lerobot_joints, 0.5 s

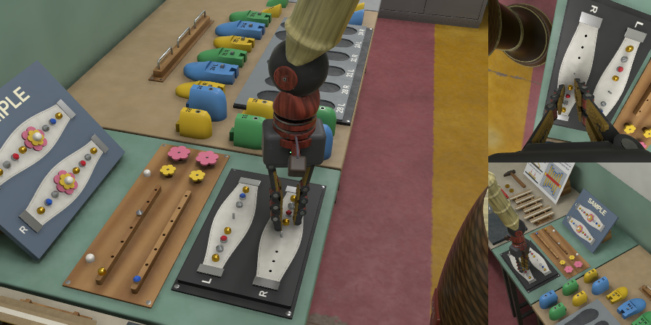R joints 17 12 45 105 0 18 58, 443 -121 37, 0 0 -100, 96 26 0, 21. Torso joints 254. Camera 362 523 651, 19 -77 -62, -97 -24 0
{"j1.pos": 16.6, "j2.pos": 11.5, "j3.pos": 44.9, "j4.pos": 104.9, "j5.pos": 0.5, "j6.pos": 18.4, "j7.pos": 57.6, "grip.pos": 16, "t1.pos": 254.5}

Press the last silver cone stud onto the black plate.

{"j1.pos": 16.3, "j2.pos": 9.6, "j3.pos": 43.6, "j4.pos": 105.7, "j5.pos": 0.4, "j6.pos": 20.8, "j7.pos": 58.0, "grip.pos": 16, "t1.pos": 254.4}
